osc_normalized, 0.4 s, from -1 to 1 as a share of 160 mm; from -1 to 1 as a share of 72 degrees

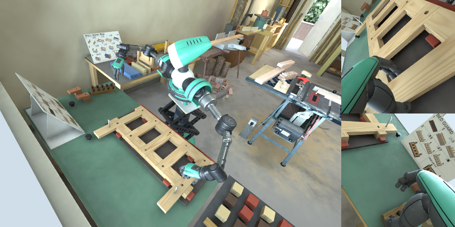R 459 -297 163, 1 -1 -100, 76 65 0, 67, tips 15 6 124, 23 87 125, 6 87 125, -10 40 66, -22 39 60. L 409 606 50, 6 1 -100, -26 97 -1, 53, tips 15 -11 125, 24 -79 125, 6 -79 125, -10 -43 56, -22 -42 51. Base. Camera 830 851 849, -49 -58 -65, -84 52 16

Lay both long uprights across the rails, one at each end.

[0.138, -0.167, -0.231, 0.000, 0.001, 0.034, 0.27, 0.001, 0.086, 0.000, 0.000, -0.096, 0.000, 0.000, -0.095, 0.001, 0.000, 0.000, 0.000, 0.000, 0.000, 0.000, 0.001, -0.003, 0.012, 0.000, 0.000, 0.000, -0.24, -0.001, 0.023, 0.000, 0.001, -0.030, 0.001, 0.000, -0.035, 0.001, 0.000, 0.000, 0.000, 0.000, 0.000, 0.000, 0.000, 0.000, 0.000]
